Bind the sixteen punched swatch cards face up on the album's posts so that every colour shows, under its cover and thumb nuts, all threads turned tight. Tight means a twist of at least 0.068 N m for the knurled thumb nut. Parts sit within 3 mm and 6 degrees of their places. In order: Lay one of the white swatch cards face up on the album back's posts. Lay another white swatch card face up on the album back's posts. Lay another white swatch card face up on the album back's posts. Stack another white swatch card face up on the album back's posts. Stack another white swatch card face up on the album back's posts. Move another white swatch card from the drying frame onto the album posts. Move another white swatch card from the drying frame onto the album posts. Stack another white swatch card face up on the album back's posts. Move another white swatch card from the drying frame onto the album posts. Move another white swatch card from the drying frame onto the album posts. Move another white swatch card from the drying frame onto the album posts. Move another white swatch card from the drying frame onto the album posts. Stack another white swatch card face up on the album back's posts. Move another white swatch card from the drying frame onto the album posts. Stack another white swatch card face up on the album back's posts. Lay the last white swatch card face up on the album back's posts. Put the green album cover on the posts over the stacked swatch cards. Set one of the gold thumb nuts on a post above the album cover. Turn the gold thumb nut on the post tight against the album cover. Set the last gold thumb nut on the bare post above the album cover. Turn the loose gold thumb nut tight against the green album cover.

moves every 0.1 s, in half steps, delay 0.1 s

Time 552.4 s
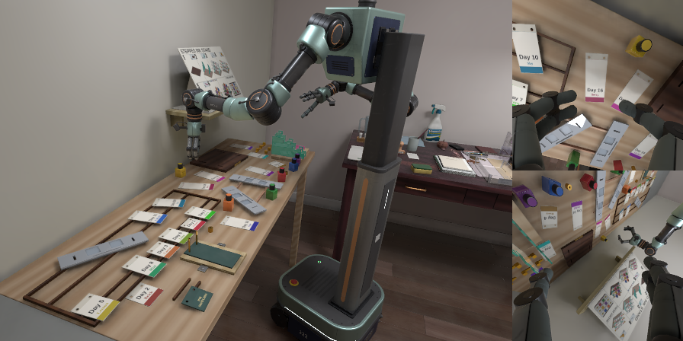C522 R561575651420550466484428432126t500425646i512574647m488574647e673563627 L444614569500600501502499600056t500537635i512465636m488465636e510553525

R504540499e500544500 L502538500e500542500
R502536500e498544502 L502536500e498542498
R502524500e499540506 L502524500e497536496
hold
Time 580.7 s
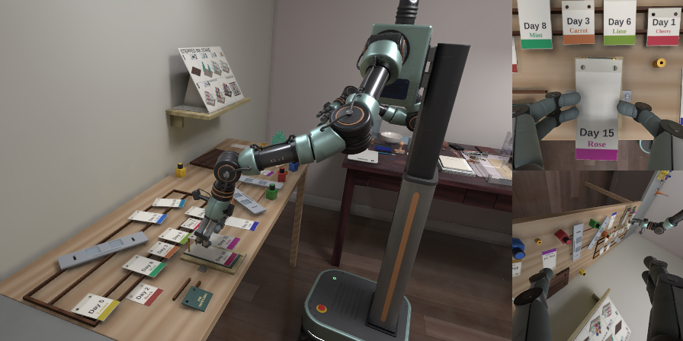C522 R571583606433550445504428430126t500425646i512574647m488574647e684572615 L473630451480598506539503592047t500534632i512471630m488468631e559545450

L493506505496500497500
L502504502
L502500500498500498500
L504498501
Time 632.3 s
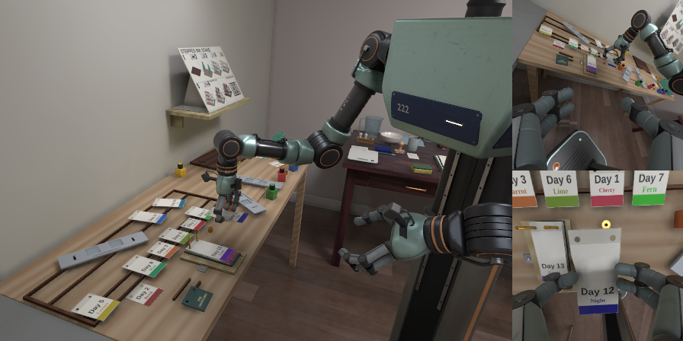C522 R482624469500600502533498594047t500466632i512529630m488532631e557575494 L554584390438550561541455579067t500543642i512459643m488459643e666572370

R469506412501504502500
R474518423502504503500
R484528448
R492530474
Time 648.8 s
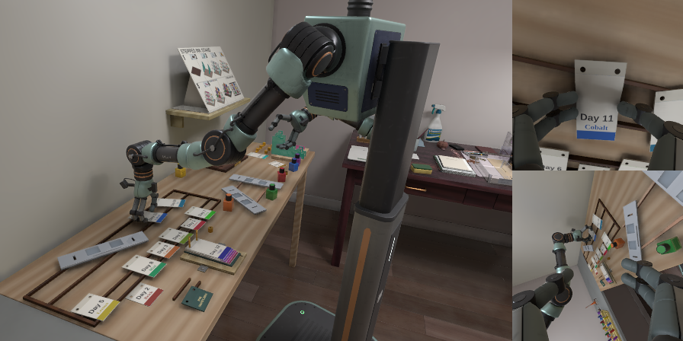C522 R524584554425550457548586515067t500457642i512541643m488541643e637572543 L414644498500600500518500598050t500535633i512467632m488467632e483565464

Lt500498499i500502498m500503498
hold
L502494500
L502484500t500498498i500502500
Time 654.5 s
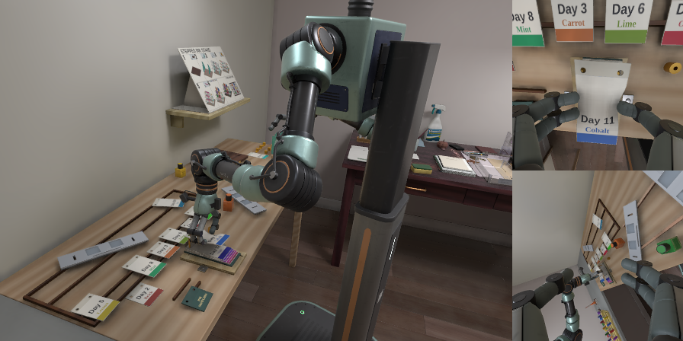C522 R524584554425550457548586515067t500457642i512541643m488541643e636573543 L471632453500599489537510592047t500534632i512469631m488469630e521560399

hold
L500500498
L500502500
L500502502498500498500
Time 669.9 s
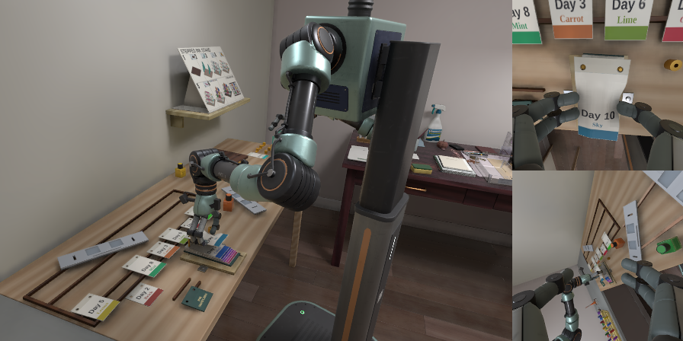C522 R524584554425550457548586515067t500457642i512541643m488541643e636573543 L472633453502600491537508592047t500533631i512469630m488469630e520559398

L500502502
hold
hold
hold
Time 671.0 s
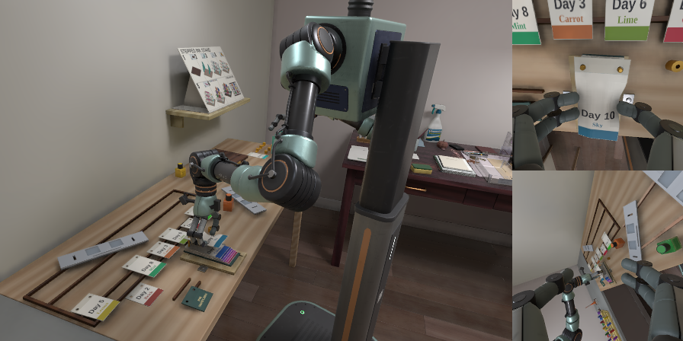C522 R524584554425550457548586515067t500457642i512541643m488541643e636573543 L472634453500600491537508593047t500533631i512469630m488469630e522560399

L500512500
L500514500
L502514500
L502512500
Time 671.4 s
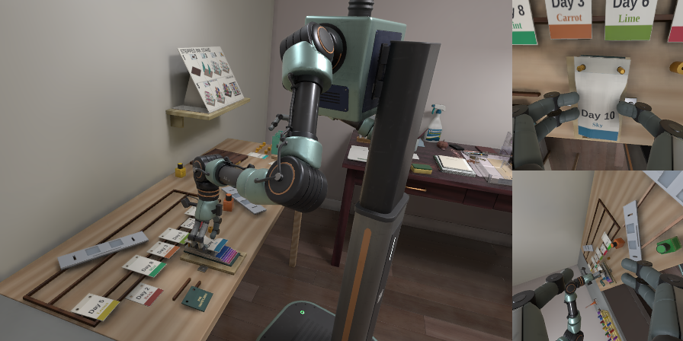C522 R524584554425550457548586515067t500457642i512541643m488541643e636573543 L472637453498600492537508592047t500533631i512469630m488469630e524561400

L500510500i500501500m500501500
L500504502502500500500t500499500
L502496502t500501501i500499500m500499500
L502490500506500498500t500502503i500498502m500498502
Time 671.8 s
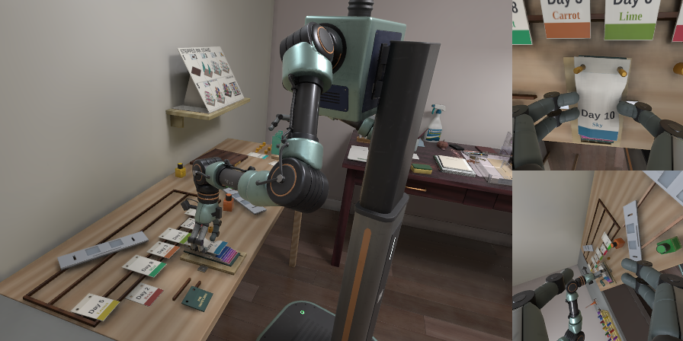C522 R524584554425550457548586515067t500457642i512541643m488541643e636573543 L472638453498600493537508593048t500534631i512469631m488469631e525562400

L502488500508500498500t500503505i500496504m500496504
L502486500510500498500t500503506i500496506m500496506
L502488502508500498500t500506508i500495509m500495509
L502492502506500498500i500496507m500496507
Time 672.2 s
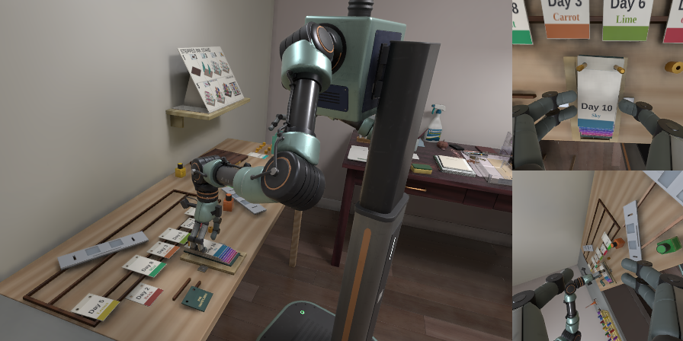C522 R524584554425550457548586515067t500457642i512541643m488541643e636573543 L472636453500600498537502593059t500539639i512463637m488463637e521556395

Li500496506m500495506
Lt500501501i500497503m500497503
hold
hold
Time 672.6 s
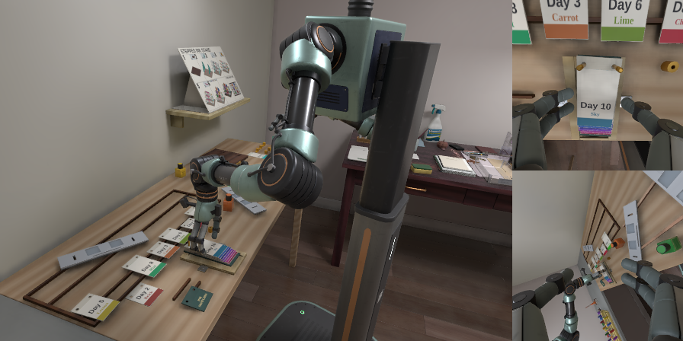C522 R524584554425550457548586515067t500457642i512541643m488541643e636573543 L472636454500600500537500593067t500542642i512459643m488458643e520555395

hold
L500480500t500498497i500504494m500504494
L500462500t500495494i500503497m500503497
L502452500t500492498i500505500m500505500
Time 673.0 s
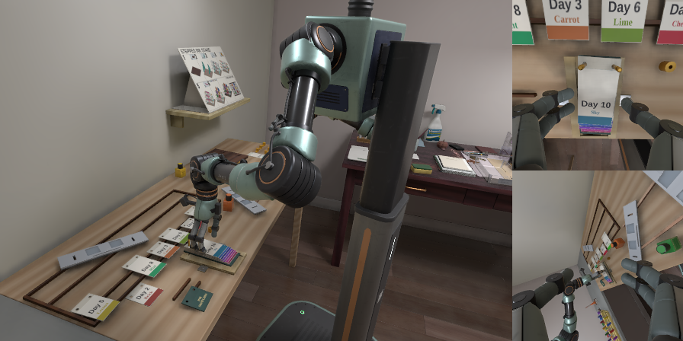C522 R524584554425550457548586515067t500457642i512541643m488541643e636573543 L472632454500600500537500593061t500540640i512462640m488462640e517552392

L502452500t500500499i500502497m500502497
L502468500t500498498i500501499m500501499
L502486500t500492499i500507498m500507498
Lt500502500i500500498m500500498
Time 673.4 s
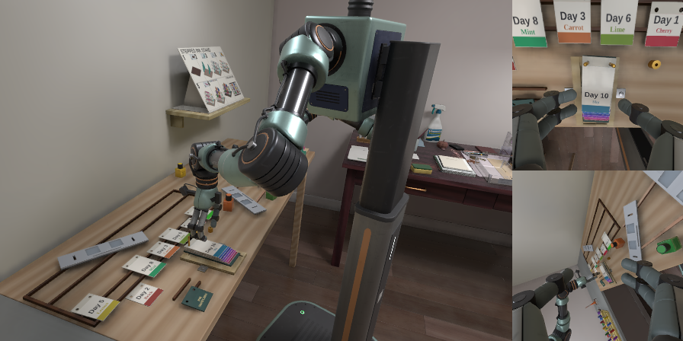C522 R524584554425550457548586515067t500457642i512541643m488541643e636573543 L472626454500600500537500593049t500533637i512466639m488466639e511545388

Lt500501500i500500499m500500499
Lt500505498i500497498m500497498
Lt500499498i500501499m500501499 B502497494
Lt500502498i500499499m500499499 B507492484
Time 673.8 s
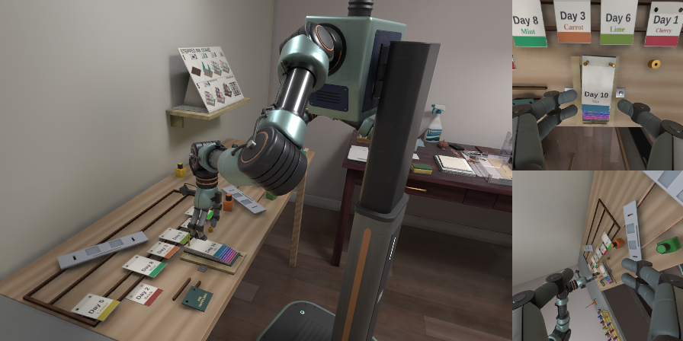C522 R524584554424550458548586515067t500457642i512541643m488541643e637573544 L472626454500600500537500593054t500536636i512465637m488465637e510545389

B513486472
B517480461
Li500499500m500499500 B521474451
B525468441
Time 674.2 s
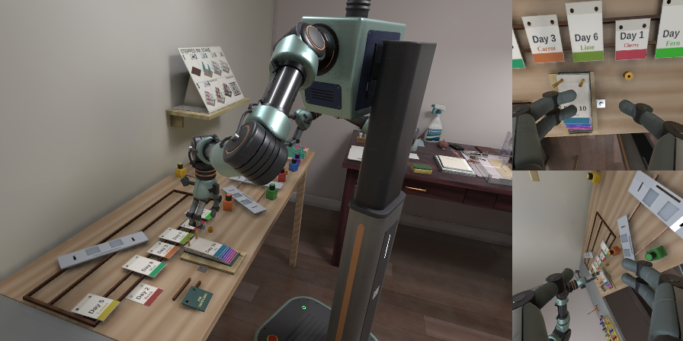C522 R530584570420550466550586510067t500457642i512541643m488541643e642572548 L468626475500600500547500588056t500538635i512464636m488464636e500545407

B529464433
B531460426
B532459423
B533457420
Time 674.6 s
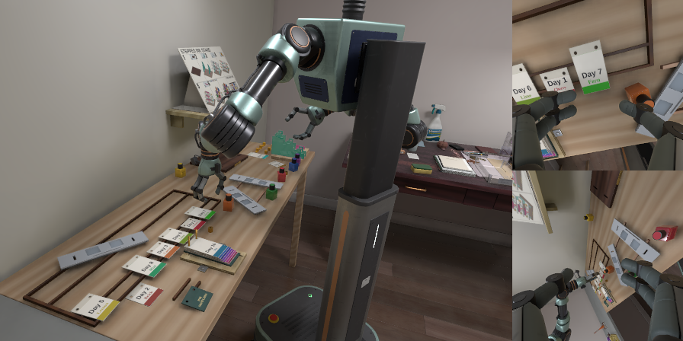C522 R548584599415550483551586500067t500457642i512541643m488541643e652572554 L468626519500600500564500577057t500538635i512464636m488464636e484545445

B534456417
B533455417
B532457419
B531459424
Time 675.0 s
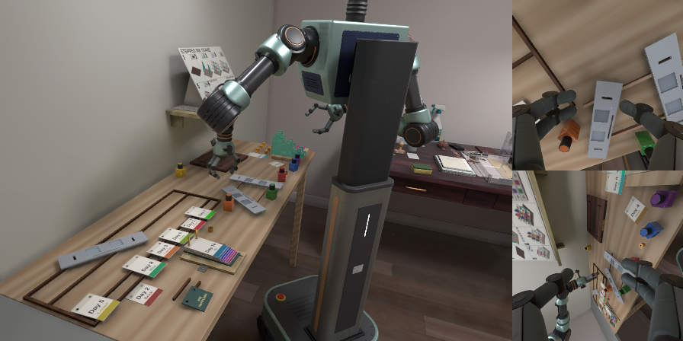C522 R579584629414550505549586486067t500457642i512541643m488541643e666573558 L480626573500600499582500557057t500538635i512464636m488464636e477545491

L502498496 B530463429
B527466436
B523471444
B519476454
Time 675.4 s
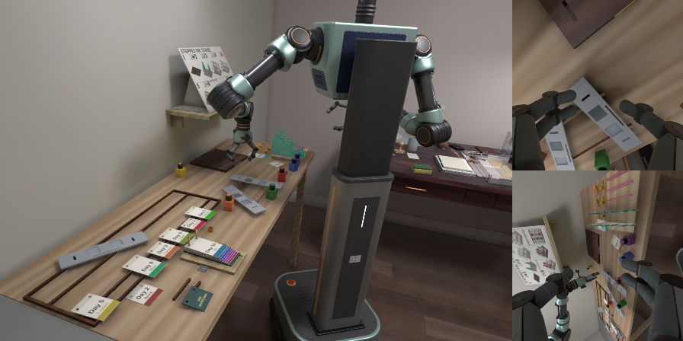C522 R601584643415550519546586479067t500457642i512541643m488541643e677572558 L495626604500600499590500543057t500538635i512464636m488464636e479545529

B515482464
B510488477
B505495489
hold
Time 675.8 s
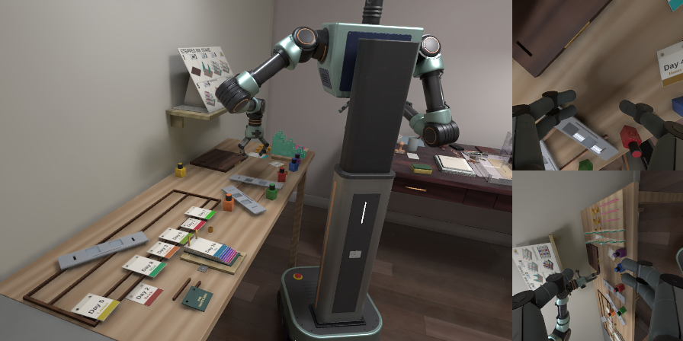C522 R613584648417550526544586475067t500457642i512541643m488541643e681572558 L504626617500600499593501536057t500538635i512464636m488464636e482545544

hold
hold
hold
hold
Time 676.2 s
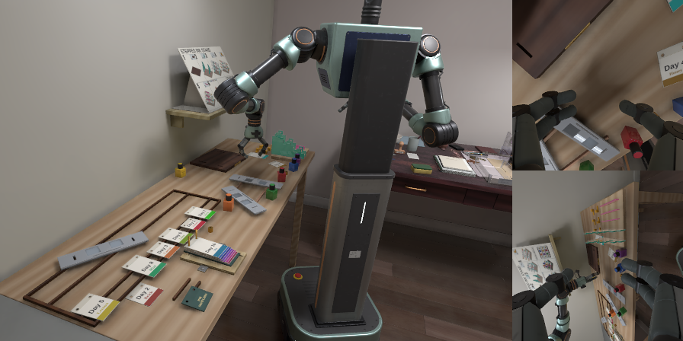C522 R611584647417550526544586475067t500457642i512541643m488541643e681573558 L502626616500600500593500536057t500538635i512464636m488464636e482545543

hold
hold
hold
L503496527500486500500
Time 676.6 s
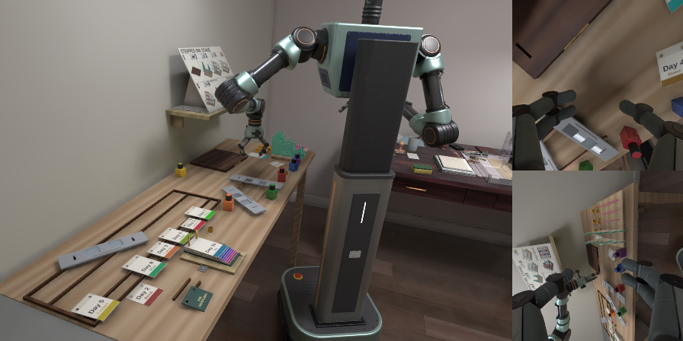C522 R612584647417550526544586475067t500457642i512541643m488541643e681573558 L503626616500600500593500536057t500538635i512464636m488464636e482545544

L506494559500470500500
L511492587500464500500
L513494600500464500500
L515494610500464500500
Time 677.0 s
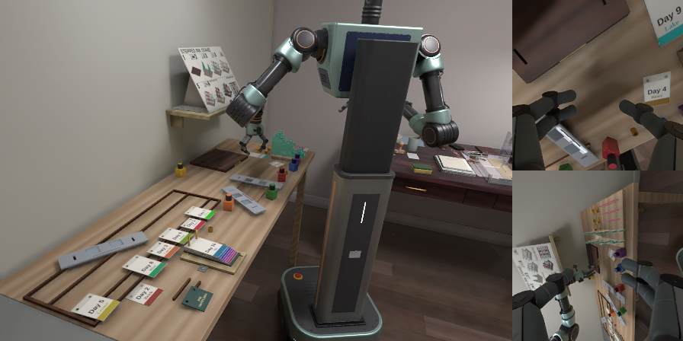C522 R612584647417550526544586475067t500457642i512541643m488541643e681573558 L505625635501600500581500559057t500538635i512464636m488464636e496564554

L514494608501464501500
L515494610501462501500
L514496605500464500500
L514502605500464500500
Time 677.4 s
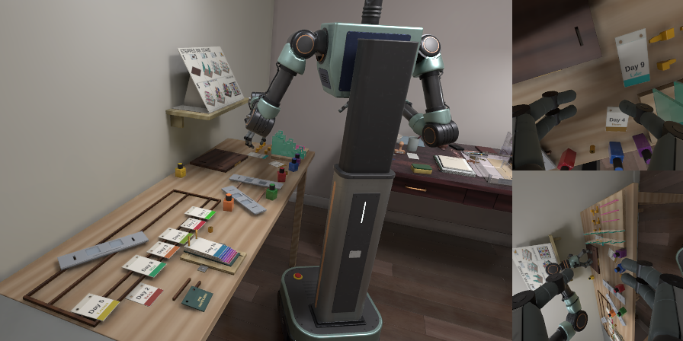C522 R612584648417550526544586475067t500457642i512541643m488541643e681573558 L507624655501600500564500576057t500538635i512464636m488464636e512575577

L512516598501466501500
L509542575501468501500
L506564548501470501500
L503564518501480501500
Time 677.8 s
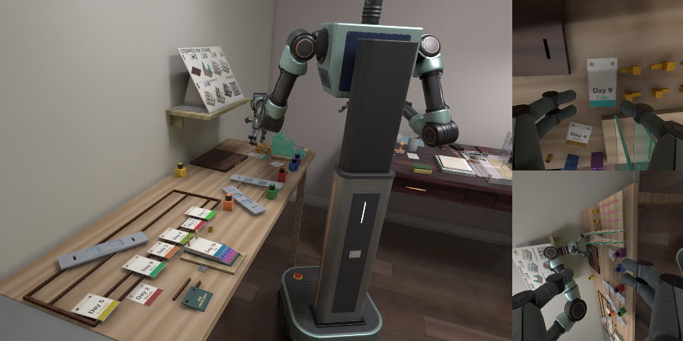C522 R612584648417550526544586475067t500457642i512541643m488541643e681573558 L509632672501600499545500589057t500538635i512464636m488464636e521576593

L500548503
L500526497
hold
hold
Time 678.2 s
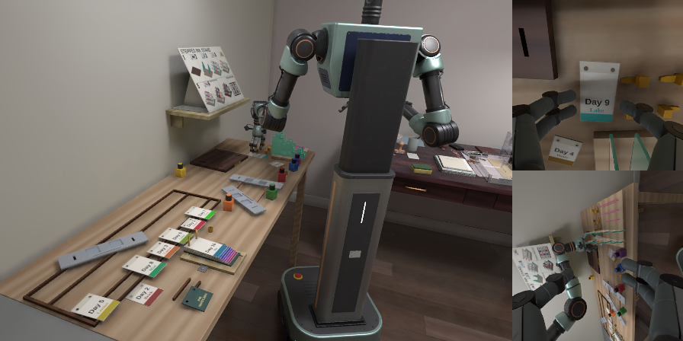C522 R612584647417550526544586475067t500457642i512541643m488541643e681572558 L509639672501600500542500591057t500538635i512464636m488464636e522576594

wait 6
L500498497
hold
hold
hold
L501510499
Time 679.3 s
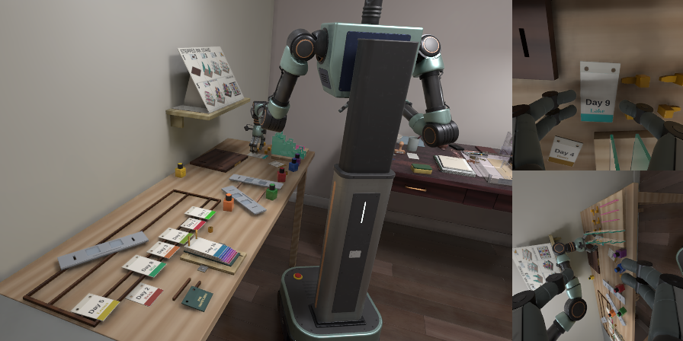C522 R612584648417550526544586475067t500457642i512541643m488541643e681573558 L509639672500600500542500591057t500538635i512464636m488464636e522576594

L501522499499502501500
L501526499
L501522499
L501516499
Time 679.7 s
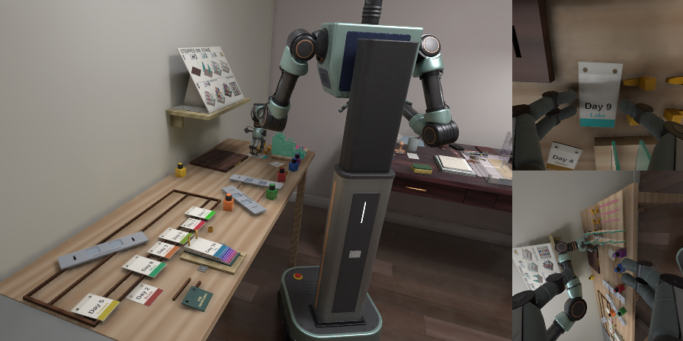C522 R612584648417550526544586475067t500457642i512541643m488541643e681573558 L509644672500600499543501590057t500538635i512464636m488464636e523576595

L501510499
Lt500500501
hold
hold
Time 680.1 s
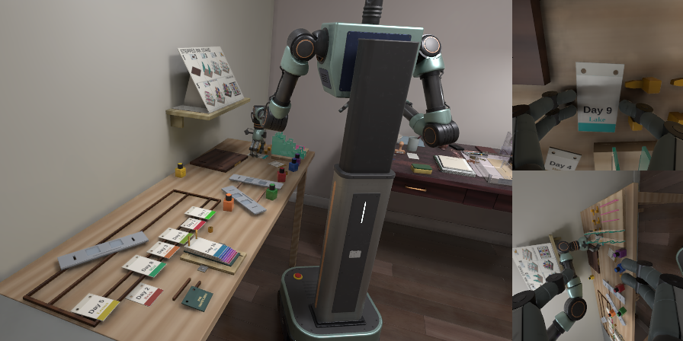C522 R612584647417550526544586475067t500457642i512541643m488541643e681573558 L509645672500600500543500590056t500537635i512464636m488463636e524576595

Lt500498499i500504495m500504495
Lt500495495i500505494m500505494
Li500505495m500505495
hold
Li500501500m500501500
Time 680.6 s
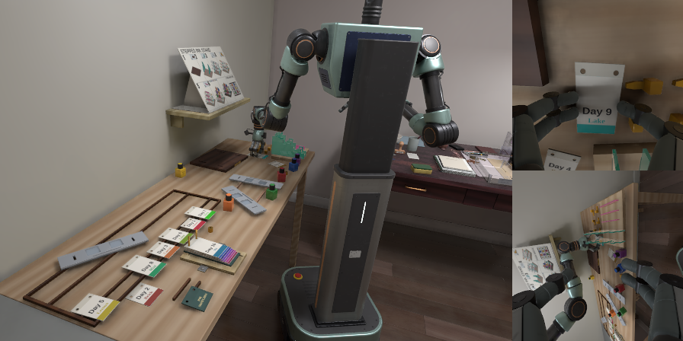C522 R612584648417550526544586475067t500457642i512541643m488541643e681573558 L509646672500600500543501590047t500533630i512469630m488469630e524576595

Lt500502503i500501500m500501500
L501498499t500501503i500502500m500502500
Lt500499500i500501500m500501500
Li500501500m500501500
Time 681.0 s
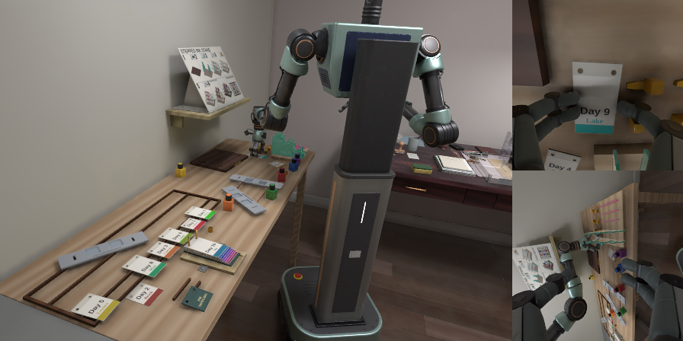C522 R612584648417550526544586475067t500457642i512541643m488541643e681573558 L509646672500600499543501590045t500533631i512470630m488470630e524576595

L501496499t500498498i500501500m500501500
L501490499i500499500m500499500
L500480497i500499500m500499500
L499466499
L500446497
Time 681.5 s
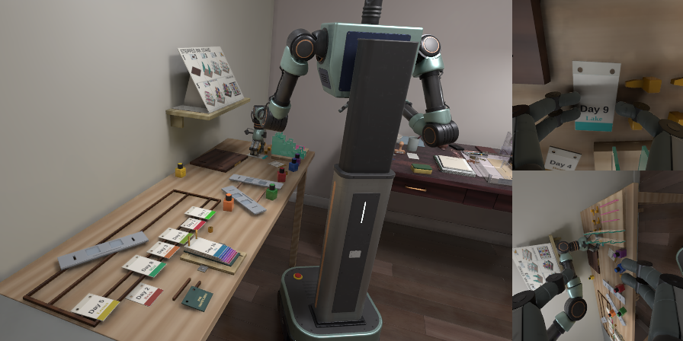C522 R612584648417550526544586475067t500457642i512541643m488541643e681573558 L509643672500600500543501590044t500531630i512470630m488470630e523576595

L501428499
L501422499
L500426500
L500456497
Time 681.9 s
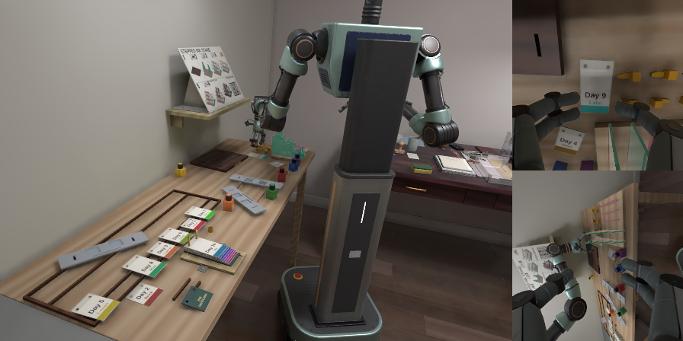C522 R612584648417550526544586475067t500457642i512541643m488541643e681573558 L509629672500600500543500590044t500531630i512470630m488470630e521576594

L499480499
hold
hold
hold
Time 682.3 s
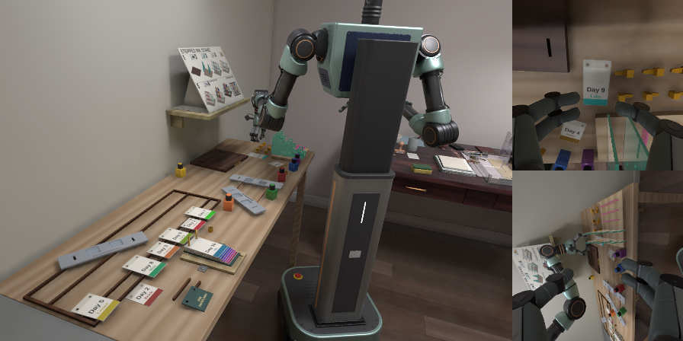C522 R612584648417550526544586475067t500457642i512541643m488541643e681573558 L509625672500600499543501590044t500531630i512470630m488470630e520575594

L501498499
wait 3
L501518496t500503501i500497502m500497502
L502536494t500506506i500494506m500494506
L504550493
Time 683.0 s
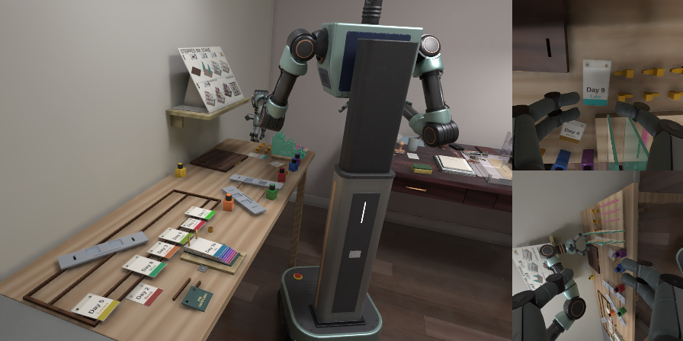C522 R612584648417550526544586475067t500457642i512541643m488541643e681573558 L509628672500600499543501590047t500532630i512468632m488468632e521576594

L504550493
L504542493
L502532494503500500500
L500516497
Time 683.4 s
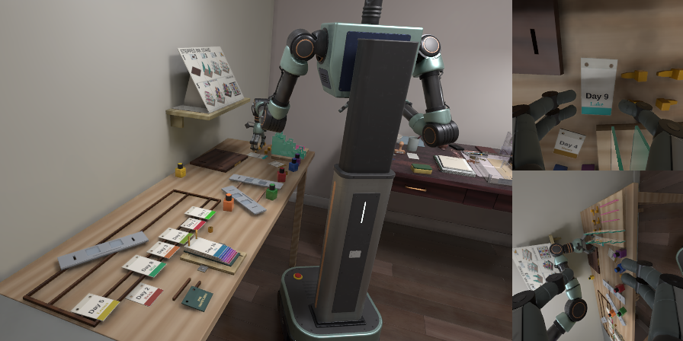C522 R612584648417550526544586475067t500457642i512541643m488541643e681573558 L510638671500600499543501590056t500537636i512464636m488464636e523577593

hold
L501498499
L501498499
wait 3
L497512500
